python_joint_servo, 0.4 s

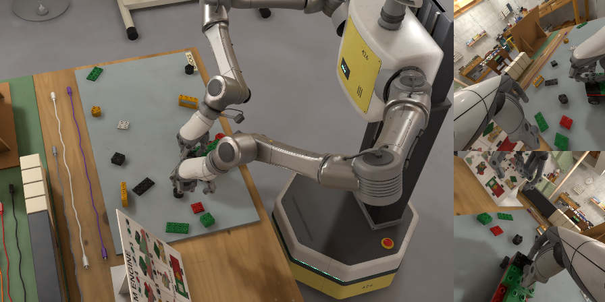R joints 86 36 -93 109 43 -62 87, 642 58 74, 3 1 -100, 92 38 3, 5, tips 17 36 122, 19 66 124, 7 47 71, -11 45 63. L joints 93 72 -97 112 71 -40 47, 692 234 162, 0 -1 -100, -90 43 0, 34, tips 14 -16 126, 17 -86 127, 7 -47 80, -11 -44 71. Torso joints 601. Base. Camera 951 1218 1518, -22 -61 -76, -96 29 4
right.servo_j([1.508, 0.620, -1.620, 1.907, 0.754, -1.076, 1.511])
right.gripper.move(0.005)
right.move_thumb(0.017, 0.036, 0.122)
right.move_index(0.019, 0.066, 0.124)
right.move_middle(0.007, 0.047, 0.071)
right.move_ring(-0.011, 0.045, 0.063)
left.servo_j([1.621, 1.252, -1.699, 1.957, 1.245, -0.703, 0.818])
left.gripper.move(0.034)
left.move_thumb(0.014, -0.016, 0.126)
left.move_index(0.017, -0.086, 0.127)
left.move_middle(0.007, -0.047, 0.080)
left.move_ring(-0.011, -0.044, 0.071)
torso.move(0.601)
base.move(0.000, 0.000, 0.000)

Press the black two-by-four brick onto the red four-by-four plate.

right.servo_j([1.504, 0.617, -1.634, 1.902, 0.742, -1.066, 1.521])
right.gripper.move(0.000)
right.move_thumb(0.018, 0.039, 0.121)
right.move_index(0.019, 0.063, 0.123)
right.move_middle(0.007, 0.047, 0.072)
right.move_ring(-0.011, 0.045, 0.064)
left.servo_j([1.613, 1.249, -1.701, 1.956, 1.234, -0.698, 0.824])
left.move_thumb(0.014, -0.015, 0.126)
torso.move(0.605)
